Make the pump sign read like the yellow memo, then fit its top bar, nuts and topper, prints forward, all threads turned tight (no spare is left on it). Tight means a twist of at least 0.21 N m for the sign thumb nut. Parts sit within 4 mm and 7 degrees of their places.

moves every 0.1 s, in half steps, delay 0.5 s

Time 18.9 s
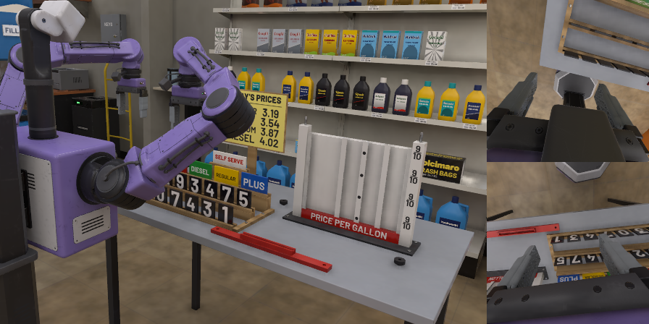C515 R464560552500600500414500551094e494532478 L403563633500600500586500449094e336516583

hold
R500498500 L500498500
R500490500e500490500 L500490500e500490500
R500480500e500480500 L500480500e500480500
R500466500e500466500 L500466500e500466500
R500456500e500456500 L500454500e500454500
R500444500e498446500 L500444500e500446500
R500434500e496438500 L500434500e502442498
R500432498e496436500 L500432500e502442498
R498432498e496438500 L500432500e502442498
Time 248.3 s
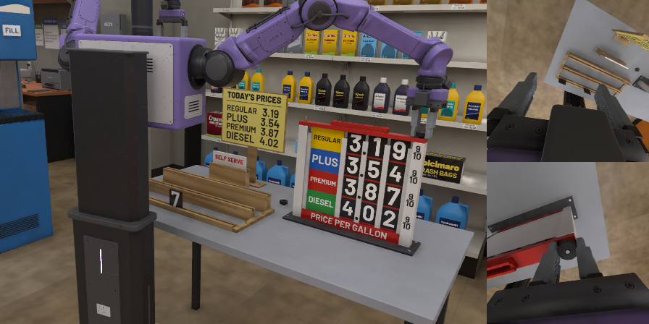C515 R626554542500600500572500431028e546473536 L429500697500600500593500465094e371454636

R500498500500426500500
R500498500500392500500
R500498500500366500500
R500500500500354500500
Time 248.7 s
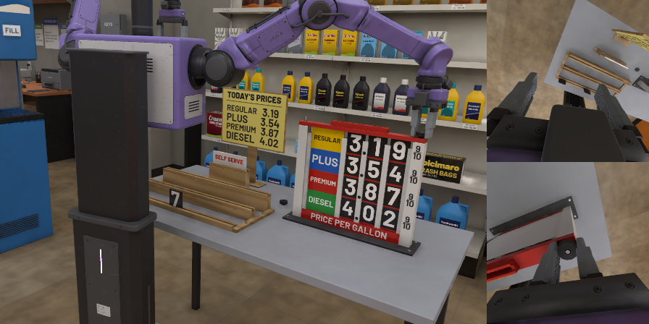C515 R625554542500600500572500431039e546473536 L429500697500600500594500465094e371454636

R500500500500350500500
R500500500500350500500
R500500500500350500500
R498500500500350500500
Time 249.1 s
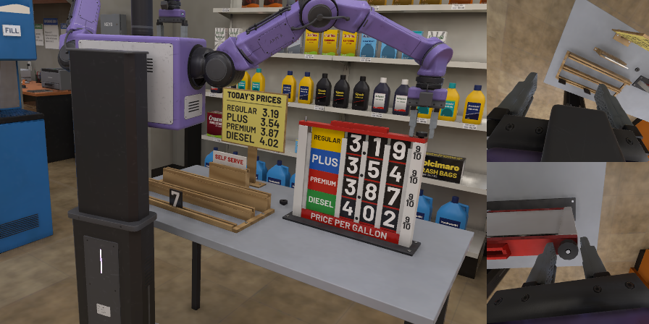C515 R626554542500600500596500473039e546475532 L428500697500600500594500465094e371454636

R498500500500348500500
R498500500500348500500
R500500500500348500500
R500500500500350500500
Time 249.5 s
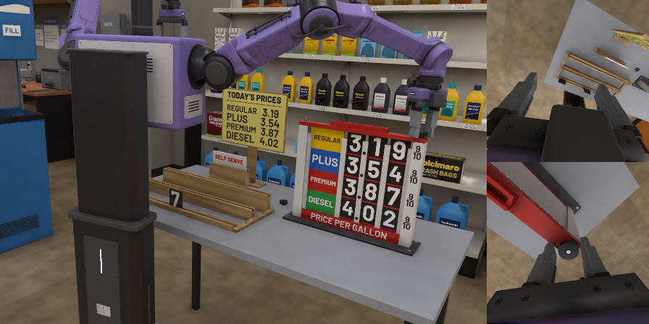C515 R626554542500600500580500560039e546479525 L428500697500600500594500465094e371454636

R500500500500350500500
R500500500500350500500
R500500500500348498500
R500500500500348498500
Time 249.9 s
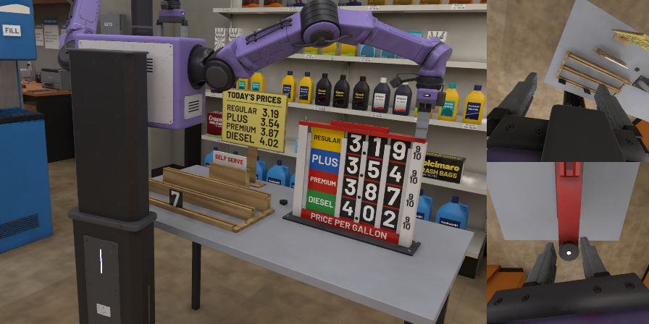C515 R625554542500600500521500598039e546485520 L428500697500600500594500465094e371454636

R500500500498348498500
R500500500498350500500
R500500500498358500500
R500500500500368500500
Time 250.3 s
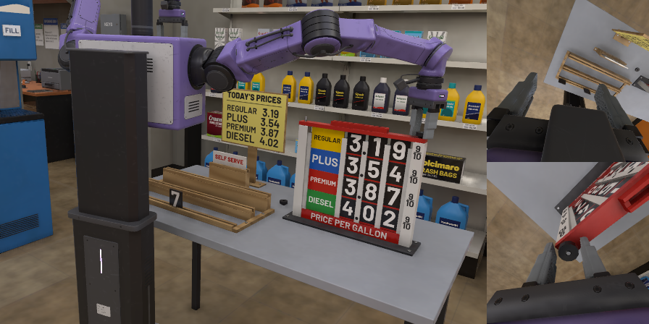C515 R626554542500600501443499582039e546490516 L428500697500600500594500465094e371454636

R498500500500394500500
R498498500500420500482
R498498500500448500500
R498498498500476500500
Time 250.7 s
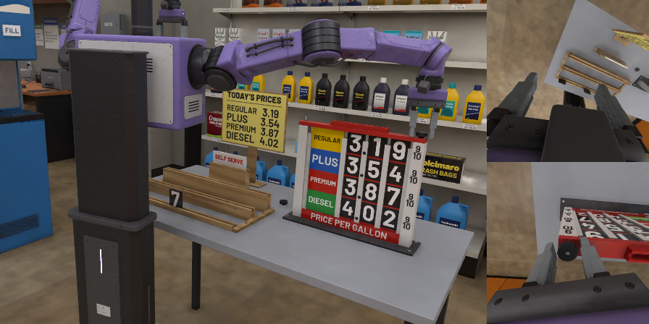C515 R626554542500600500401500515039e547496514 L428500697500600500594500465094e371454636

R498498498500530500500
R498498498500582500500
R498500498500624500490e497470508
R498500498500644500500
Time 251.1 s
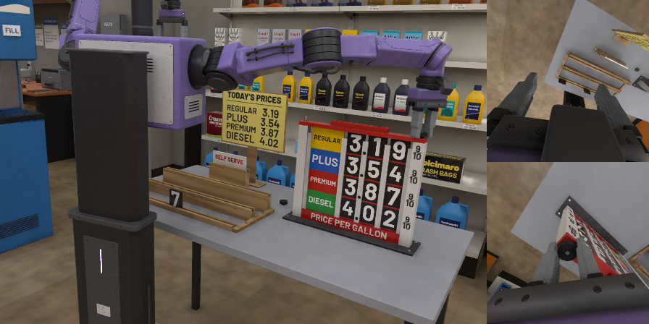C515 R626554542500600500406500465028e547498513 L429500697500600500594500465094e371454636

R498500498500650500500
R498500498500652500500
R498500498500654500500
R498500498500654500500
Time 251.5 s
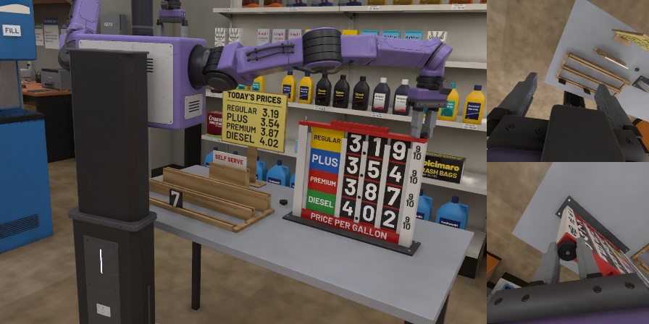C515 R626554542500600500400500492028e547497513 L429500697500600500594500465094e371454636

R498500498500654500500
R498500498500654500500
R498500498500654500500
R498500498500654500500
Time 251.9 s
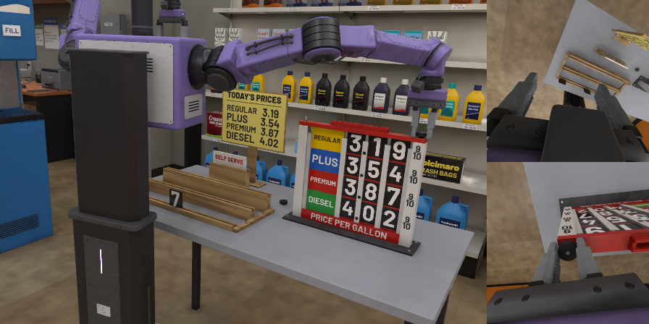C515 R626554542500600500425500566028e546492515 L428500697500600500594500465094e371453636

R498500498502654500500
R498500498502654500500
R498500498502654500500
R498500498500650500500
